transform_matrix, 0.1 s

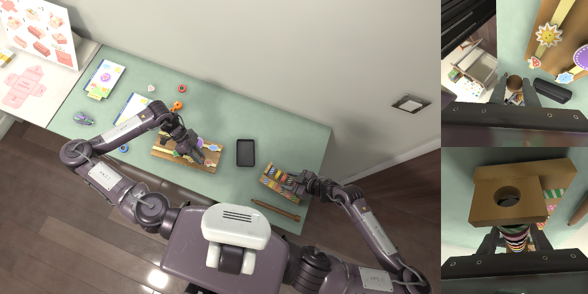R 384 -172 48, 14 63 -76, -98 22 0, 55. L 334 201 118, -30 -69 -66, 89 6 -45, 28. Base. Camera 81 33 1151, 30 10 -95, 33 -94 1
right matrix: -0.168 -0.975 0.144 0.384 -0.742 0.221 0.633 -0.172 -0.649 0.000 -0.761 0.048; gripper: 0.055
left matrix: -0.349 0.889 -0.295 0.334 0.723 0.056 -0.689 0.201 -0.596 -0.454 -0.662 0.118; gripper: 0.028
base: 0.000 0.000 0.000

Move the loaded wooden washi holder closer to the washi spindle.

right matrix: -0.168 -0.975 0.143 0.384 -0.741 0.220 0.635 -0.172 -0.650 0.001 -0.760 0.043; gripper: 0.045
left matrix: -0.350 0.889 -0.295 0.334 0.722 0.055 -0.689 0.201 -0.597 -0.454 -0.662 0.118; gripper: 0.020
